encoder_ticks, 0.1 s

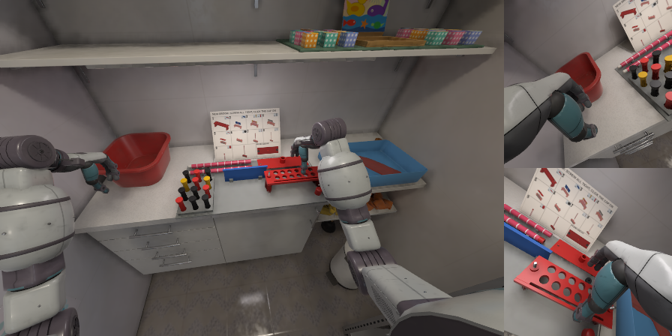R joints 33 22 -2 109 21 -96 9, 688 -316 1042, -1 0 -100, 100 -1 -1, 106, tips 21 -6 153, 30 121 155, 5 121 154. L joints 29 29 15 113 33 -102 -2, 613 457 1093, -1 0 -100, -100 1 1, 43, tips 21 -26 153, 30 -89 155, 6 -90 154. Torso joints 564. Base. Head -8 42. Camera 113 -14 1552, 74 -10 -67, -14 -99 0
2429,2299,2025,3289,2288,951,2153,106,21,-6,153,30,121,155,5,121,154,2375,2381,2222,3338,2420,886,2031,43,21,-26,153,30,-89,155,6,-90,154,564,0,0,2048,1958,2527

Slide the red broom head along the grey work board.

2430,2298,2023,3287,2287,953,2153,106,21,-5,153,30,121,155,6,120,154,2377,2381,2220,3334,2418,888,2030,43,22,-26,153,30,-89,155,6,-89,154,564,-1,-1,2048,1958,2527
